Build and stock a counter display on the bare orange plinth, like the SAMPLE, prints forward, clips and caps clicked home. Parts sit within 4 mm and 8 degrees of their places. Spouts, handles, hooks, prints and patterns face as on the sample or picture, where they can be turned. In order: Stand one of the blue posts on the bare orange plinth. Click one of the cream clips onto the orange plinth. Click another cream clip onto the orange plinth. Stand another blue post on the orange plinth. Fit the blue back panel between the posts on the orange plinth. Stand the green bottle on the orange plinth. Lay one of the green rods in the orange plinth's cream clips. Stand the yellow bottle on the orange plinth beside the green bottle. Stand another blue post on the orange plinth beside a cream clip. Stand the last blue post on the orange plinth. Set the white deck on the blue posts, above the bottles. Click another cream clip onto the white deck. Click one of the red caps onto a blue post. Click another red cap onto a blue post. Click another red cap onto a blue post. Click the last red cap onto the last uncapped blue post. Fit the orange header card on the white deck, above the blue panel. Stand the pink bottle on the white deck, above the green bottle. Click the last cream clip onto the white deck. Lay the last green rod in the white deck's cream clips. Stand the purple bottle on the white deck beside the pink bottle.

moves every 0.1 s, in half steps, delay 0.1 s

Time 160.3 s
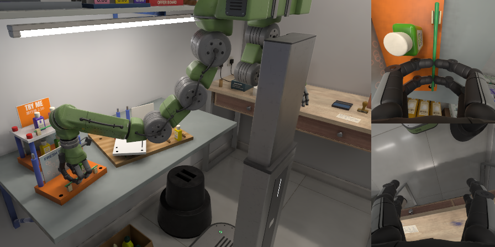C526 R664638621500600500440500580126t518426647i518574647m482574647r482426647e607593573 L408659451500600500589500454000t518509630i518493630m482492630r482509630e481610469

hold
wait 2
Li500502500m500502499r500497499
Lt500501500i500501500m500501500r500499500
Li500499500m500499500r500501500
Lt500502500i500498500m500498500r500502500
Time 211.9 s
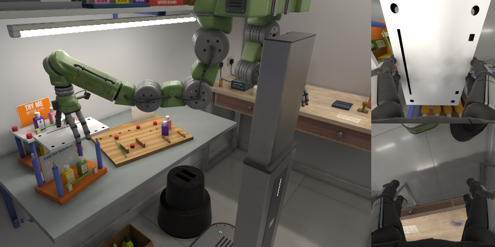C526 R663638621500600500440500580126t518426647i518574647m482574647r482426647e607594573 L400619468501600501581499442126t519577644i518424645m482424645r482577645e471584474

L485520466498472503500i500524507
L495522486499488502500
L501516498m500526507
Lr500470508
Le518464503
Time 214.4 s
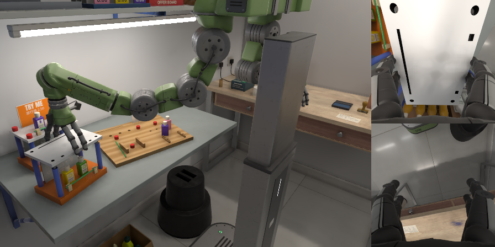C526 R664638621500600500440500580126t518426647i518574647m482574647r482426647e607594573 L398628463500600500588500453126t519576645i518423645m482423645r482576645e471590473

Re500504500 L503510500e504502501
L501510498e501502498
L503510500e501502498
L503510500e500506500
L503508500e500504500
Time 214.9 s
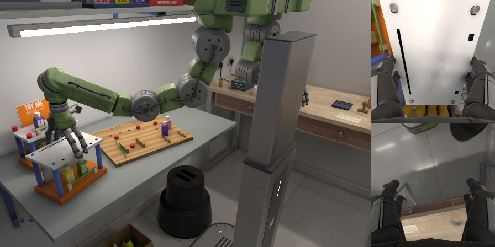C526 R664638621500600500440500580126t518426647i518574647m482574647r482426647e607594573 L398631464500600500588501453126t519576645i518423645m482423645r482576645e471591473

L501504498
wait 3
L501502498t500492502i500512504m500512504r500486505
Lt500499500i500500501m500500501r500500501
Lt500501500i500499499m500499499r500501499
Lt500502500i500499499m500499499r500501499
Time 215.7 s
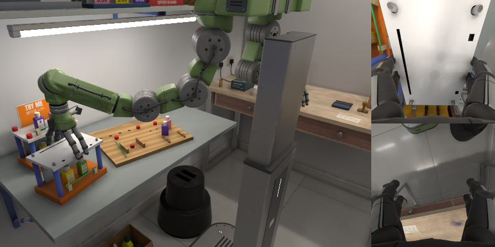C526 R664638621500600500440500580126t518426647i518574647m482574647r482426647e607594573 L398632464500600500588500453126t519577644i518421645m482421645r482579645e471591473

Lt500502500i500499499m500499499r500501499
Lt500502499i500498499m500498499r500502499
L501500498500500500500t500508495i500492495m500492495r500508495
L503498500t500507495i500493495r500508495
Lt500505497i500496497m500496497r500505497
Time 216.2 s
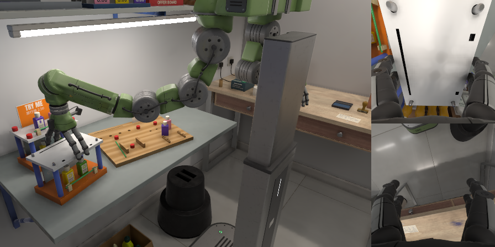C526 R664638621500600500440500580126t518426647i518574647m482574647r482426647e607594573 L398633463500600500588500453126t519583642i518417642m482417642r482583642e471592473

Lt500501499r500500499
Lt500499500r500499500
hold
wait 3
L501484498
L501470498
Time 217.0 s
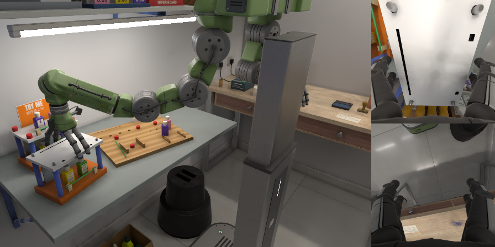C526 R664638621500600500440500580126t518426647i518574647m482574647r482426647e607594573 L398631464500600500588500453126t519585640i518414640m482415640r482585640e471591473

L501464498
L503466500
L503478500
hold
hold
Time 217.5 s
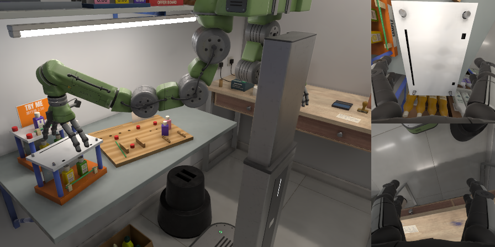C526 R664638621500600500440500580126t518426647i518574647m482574647r482426647e607594573 L398625464500600500588500453126t519585640i518414640m482415640r482585640e470587473

L501498498
hold
Lt500499501i500502501m500502501r500498501
Lt500495504i500506504m500505504r500495504
Lt500491506i500509506m500509506r500491506
Lt500490506i500510506m500510506r500490506
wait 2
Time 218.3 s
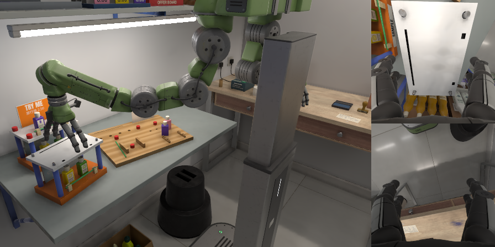C526 R664638621500600500440500580126t518426647i518574647m482574647r482426647e607594573 L398625464500600500588500453126t519576646i518423645m482423645r482577645e470587473

hold
hold
L506486505500504500500t500497500i500503500m500503500r500497500
L512472514500510500500t500492500i500509500m500509500r500491500
L523468535500524500500t500489500i500512500m500512500r500488500
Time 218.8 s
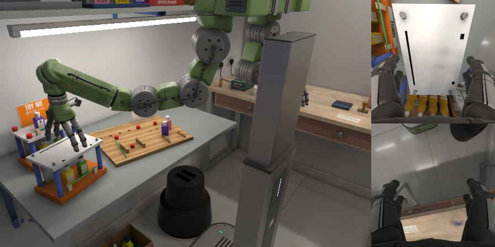C526 R664638621500600500440500580126t518426647i518574647m482574647r482426647e607594573 L399622465500600500587500450125t519570647i518429647m482429647r482571647e471585473

L535474557500538500500t500490500i500512500m500511500r500488500
L543482573498550499500t500492500i500512500m500511500r500489500
L548488579498554499500t500494500i500512500m500511500r500488500
L550492580498556499500t500495500i500512500m500511500r500488500
L550496580498558499500t500494500i500512500m500511500r500488500
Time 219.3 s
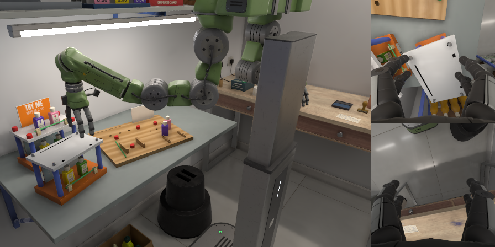C526 R664638621500600500440500580126t518426647i518574647m482574647r482426647e607594573 L410618484499600499557499418093t518557647i518448647m482447647r482552647e482583481

L550502580498558499500t500493500i500512500m500511500r500488500
L550504580500558497500t500492500i500512500m500511500r500488500
L551506579500558497500t500492500i500512500m500511500r500488500
L551508579500558497500t500491500i500512500m500512500r500488500
L552508577500558497500t500491500i500512500m500512500r500488500
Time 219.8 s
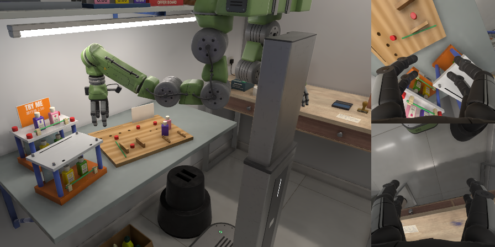C526 R664638621500600500440500580126t518426647i518574647m482574647r482426647e607594573 L423619505499600497506497400064t518545647i518465647m482463647r482535647e493583488

L552510577498560496500t500491500i500512500m500512500r500488500
L552512574498560496500t500489500i500505500m500512500r500495500
L553512576500558497500t500488500i500505500m500506500r500495500
L554512574500556497500t500487500i500504500m500505500r500496500
L556512572500556497500t500497499i500503499m500503499r500497499e524510515
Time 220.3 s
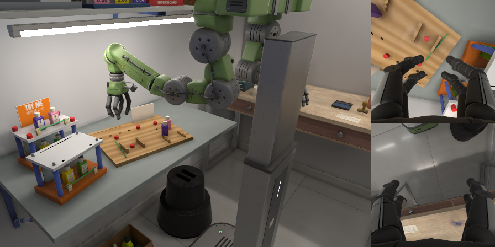C526 R664638622500600500440500580126t518426647i518574647m482574647r482426647e607594573 L437622526499600495453495412036t518529647i518476647m482476647r482524647e501583493

L558512572500556497500t500492497i500514496m500513496r500486496e521510516
L558512572500554497500t500496500i500501500m500501500r500499500
L558512569498552499500t500494499i500506499m500506499r500494499
L559512568498552499500t500488497i500513495m500513495r500487495
L561510569500552497500t500500501i500497501m500497501r500503501
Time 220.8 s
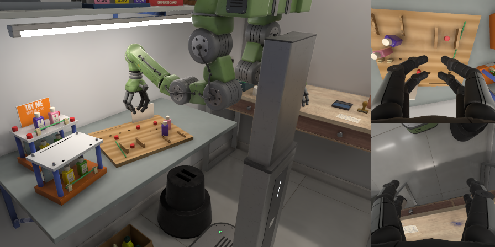C526 R664638622500600500440500580126t518426647i518574647m482574647r482426647e607594573 L452625546498600494416495446018t518520645i518485645m482486645r482515645e507585498

L562510567500552497500t500502501i500493502m500493502r500507502
L562512567500552497500
L563514566500554497500
L563516566498558499500
L563518566498562499500
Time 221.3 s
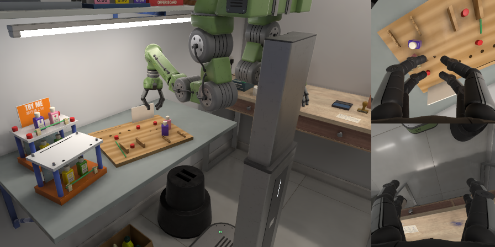C526 R664638622500600500440500580126t518426647i518574647m482574647r482426647e607594573 L469629564496600493400496493026t518522646i518479646m482479647r482521646e510585505

L560522566500568497500
L557528564498576496500
L552538557497584498500
L546548552497586498500
L534562541500574497500
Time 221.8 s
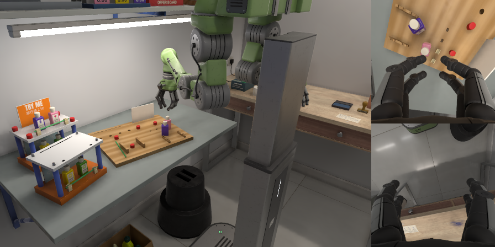C526 R664638622500600500440500580126t518426647i518574647m482574647r482426647e607594573 L484638582493599492421499561027t518522646i518479646m482479647r482521646e513587514

L522568527501558498500
L512566511501536498500
L503552502501514498500
L500530497
L498510496502500501500
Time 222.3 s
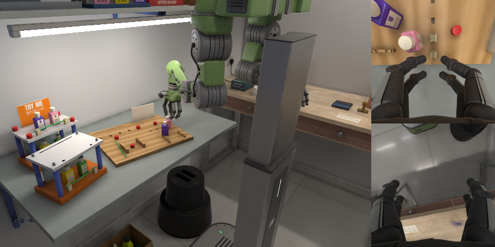C526 R664638622500600500440500580126t518426647i518574647m482574647r482426647e607594573 L487653586493600494442501581027t518522646i518479646m482479647r482521646e514592516

hold
hold
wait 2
L498500496
Le498494499
hold
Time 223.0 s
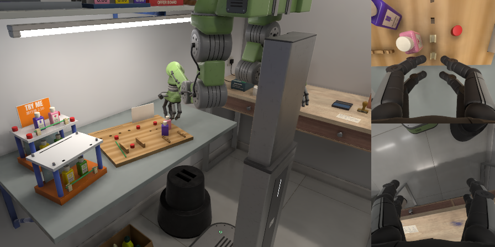C526 R664638622500600500440500580126t518426647i518574647m482574647r482426647e607594573 L487653586492600494442500581027t518522646i518479646m482479647r482521646e514592515

hold
hold
L500498497
L500506497500502500500i500501500m500502500r500499500
L501520496501504498500t500495499i500508498m500509498r500492498
L501530496501504498500t500499500i500502500m500502500r500498500
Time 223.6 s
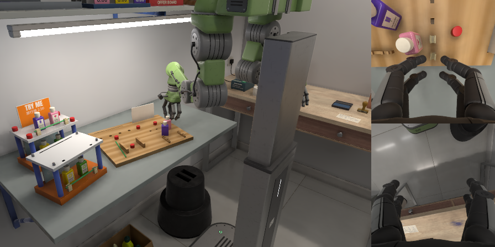C526 R664638622500600500440500580126t518426647i518574647m482574647r482426647e607594573 L487654586492600494442500582026t518522646i518479646m482480647r482521646e514593515

L501534496t500496499i500506498m500506498r500494498
L501526498t500491498i500512496m500512496r500488496
Lt500500501i500498501m500497501r500502501
hold
L500498497t500505502i500492503
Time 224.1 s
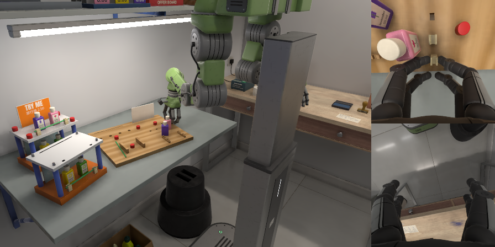C526 R664638622500600500440500580126t518426647i518574647m482574647r482426647e607594573 L487661586493600495443500582013t518516646i518486645m482488645r482513645e514595515

Li500496501m500496501
Lt500495500i500505500m500505500r500496500
Li500505500m500505500
Lt500494500i500505500m500505500r500495500
Lt500494500i500505500m500505500r500495500
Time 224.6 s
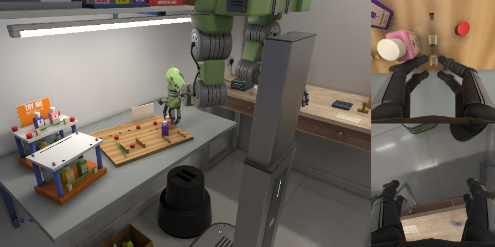C526 R664638622500600500440500580126t518426647i518574647m482574647r482426647e607594573 L487661585493600495443500582013t518514647i518485647m482485647r482515646e514595515

Lt500495500i500505500m500505500r500495500
Lt500499500i500501500m500505500r500495500
Lt500500499m500506500r500495500
Lm500506500r500495500
Lr500495500
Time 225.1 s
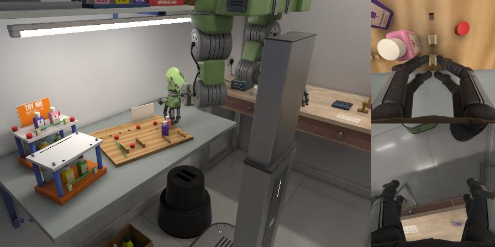C526 R664638622500600500440500580126t518426647i518574647m482574647r482426647e607594573 L487661586493600495443500582011t518513647i518486647m482492647r482509647e514595515

Lt500492497i500510496m500507496r500493496
Lt500483492i500524488m500521487r500479488
Lt500474486i500536479m500532477r500468478
Lt500474485i500538477m500534476r500467477
Li500537477m500533477
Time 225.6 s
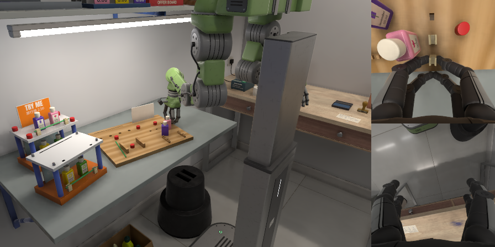C526 R664638622500600500440500580126t518426647i518574647m482574647r482426647e607594573 L487661586493600495443500582006t518510646i518488646m482496645r482505645e514595515

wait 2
L500476497
L497450498500498500500
L489424492500488500500
L479412484501478498500
L464412478503462500500
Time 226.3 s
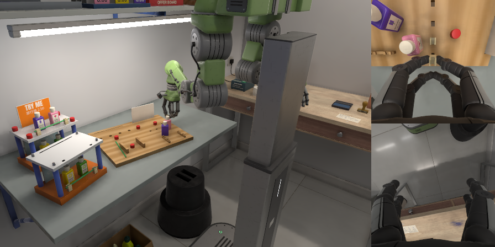C526 R664639622500600500440500580126t518426647i518574647m482574647r482426647e607594573 L485646584493600495437500577006t518510646i518488646m482496645r482505645e514590514

L450424467503446500500
L433438449504426498500
L420448434502412497500
L414462415501404496500
L412474401500400497500
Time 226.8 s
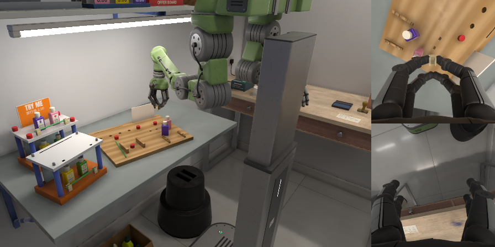C526 R664638622500600500440500580126t518426647i518574647m482574647r482426647e607594573 L467631570499600496402500520006t518510646i518488646m482496645r482505645e507585509

L418484390500402497500
L423488384500406497500
L425490380497408498500
L428490380495408496500
L430490381495408496500
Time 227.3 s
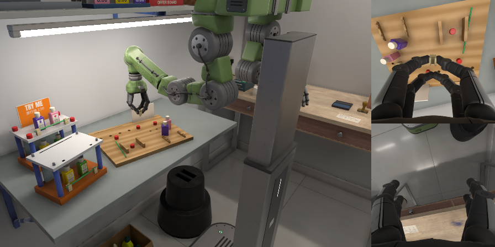C526 R664638621500600500440500580126t518426647i518574647m482574647r482426647e607594573 L447627541505600497421502438006t518510646i518488646m482496645r482505645e502586498

L431490380495408496500
L432486378495408496500
L434482379495408496500
L438478377495406496500
L442478375496406499500
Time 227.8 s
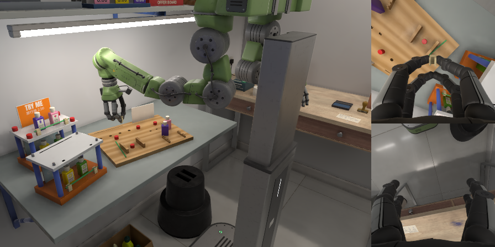C526 R664638622500600500440500580126t518426647i518574647m482574647r482426647e607594573 L429623510510599501495502400006t518510646i518488646m482496645r482505645e494582489

L450478371494404501500
L457482372496404499500
L464486372497406500500
L470490377498412503500
L481500400498430503500e486508462
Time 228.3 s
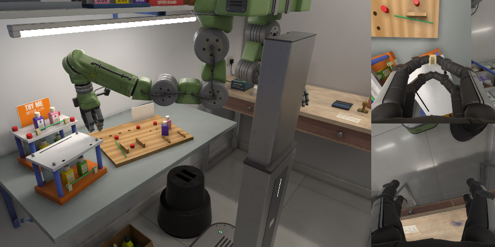C526 R664638621500600500440500580126t518426647i518574647m482574647r482426647e607594573 L417619476507599507573500432006t518510646i518488646m482496645r482505645e486579477

L487510428499448502500e493508472
L494520458499470502500e499510484
L499526484499488502500e505512496
L501518496
hold
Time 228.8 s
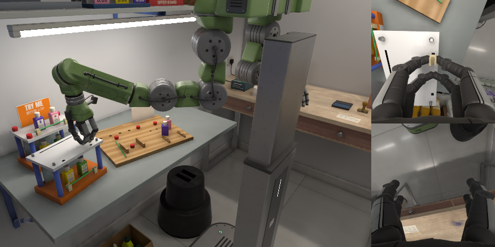C526 R664638621500600500440500580126t518426647i518574647m482574647r482426647e607594573 L415623466504600508588500453006t518510646i518488646m482496645r482505645e486581473

hold
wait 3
L502500501
L503500502
hold
hold
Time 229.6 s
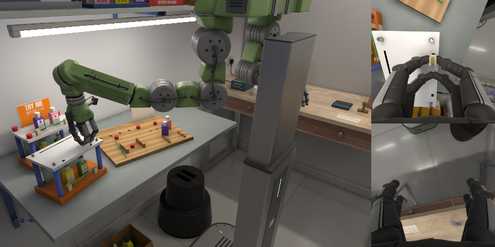C526 R664638621500600500440500580126t518426647i518574647m482574647r482426647e607594573 L416624466504600508588500453006t518510646i518488646m482496645r482505645e486582473

hold
L503504500498498503500
L504512501498498506500
L504516501e512512501
L501516498499500502500e506504499
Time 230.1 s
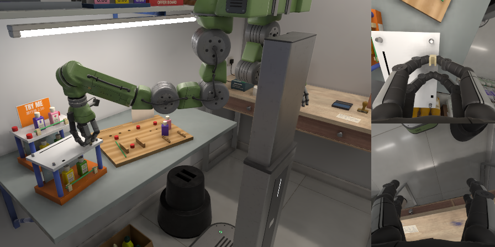C526 R664638621500600500440500580126t518426647i518574647m482574647r482426647e607594573 L416626466502600507588502453006t518510646i518488646m482496645r482505645e488584474

Le503500500
hold
hold
hold
L503506500
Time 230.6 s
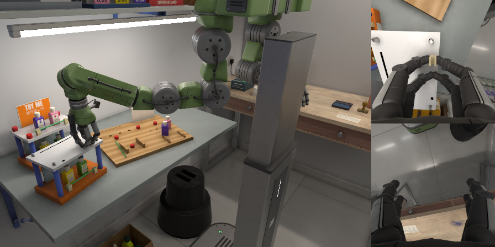C526 R664638621500600500440500580126t518426647i518574647m482574647r482426647e607594573 L416627466501600507588502453006t519510646i518488646m482496645r482505645e488584474

L503508500
L506510499500500497500
L506512499
L503512500
hold
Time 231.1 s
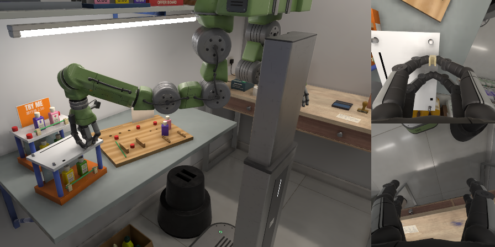C526 R664638621500600500440500580126t518426647i518574647m482574647r482426647e607594573 L416627466502600507589501453006t518510646i518488646m482496645r482505645e488584474

hold
L500506500500500500500
L498500499
L498500499499500502500
hold
hold
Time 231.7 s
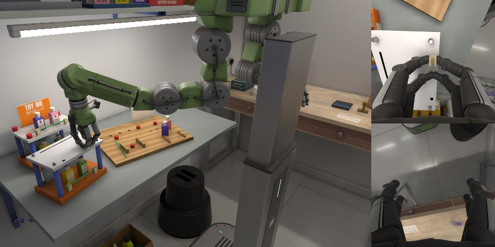C526 R664638621500600500440500580126t518426647i518574647m482574647r482426647e607594573 L416627466501600507589502453006t518510646i518488646m482496645r482505645e489584474

Lt500481491i500529484m500526484r500474485
Lt500493498i500511496m500509496r500491496
Lt500501500i500500501m500499500r500501500
Li500499500m500499500r500501500
Lt500501499i500498499m500499499r500501499
Lt500502499i500498499m500499499r500502499
Lt500506500i500495500m500493500r500507500
Lt500508500i500494500m500490501r500509501
